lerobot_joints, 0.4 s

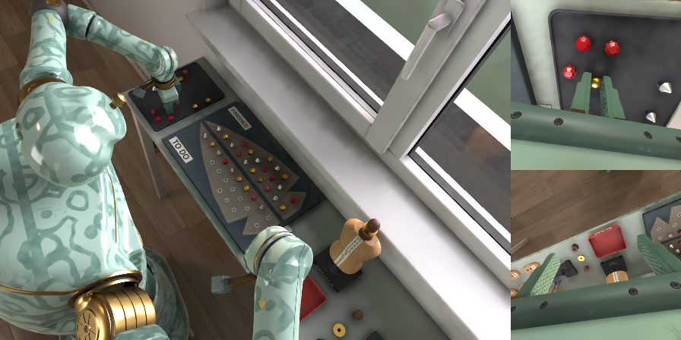R joints 147 71 -103 130 -106 130 -166, 342 -298 1094, 0 0 -100, 0 100 0, 110. L joints 100 83 -114 119 100 -82 62, 374 410 800, -1 2 -100, -1 100 2, 15. Torso joints 257. Base. Camera 202 -416 1847, 27 42 -87, 90 -44 7
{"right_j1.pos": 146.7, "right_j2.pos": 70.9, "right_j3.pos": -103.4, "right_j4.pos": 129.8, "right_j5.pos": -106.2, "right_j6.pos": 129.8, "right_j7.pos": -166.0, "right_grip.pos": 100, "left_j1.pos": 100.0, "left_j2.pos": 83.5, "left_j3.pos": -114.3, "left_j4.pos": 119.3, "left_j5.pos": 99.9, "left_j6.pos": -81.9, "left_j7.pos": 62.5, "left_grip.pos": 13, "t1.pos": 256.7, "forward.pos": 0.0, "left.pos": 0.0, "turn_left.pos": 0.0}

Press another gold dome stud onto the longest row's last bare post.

{"right_j1.pos": 146.7, "right_j2.pos": 70.9, "right_j3.pos": -103.4, "right_j4.pos": 129.8, "right_j5.pos": -106.2, "right_j6.pos": 129.8, "right_j7.pos": -166.0, "right_grip.pos": 100, "left_j1.pos": 101.3, "left_j2.pos": 84.3, "left_j3.pos": -113.1, "left_j4.pos": 120.3, "left_j5.pos": 102.1, "left_j6.pos": -84.7, "left_j7.pos": 63.1, "left_grip.pos": 0, "t1.pos": 256.7, "forward.pos": 0.0, "left.pos": 0.1, "turn_left.pos": 0.0}
